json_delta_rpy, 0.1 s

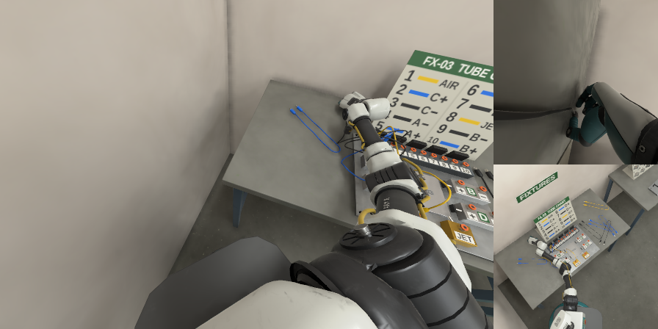R 489 -810 5, 15 -77 -62, 98 18 0, 12, tips 18 28 106, 17 66 108, 7 44 70, -9 40 63, -22 39 57. Base. Head -27 48. Camera 141 -42 487, 46 -30 -84, -45 -89 7

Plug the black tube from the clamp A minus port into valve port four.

{"arm": {"grip": 0.11, "index": {"index_x": 0.1, "index_y": -1.1, "index_z": -1.0}}}
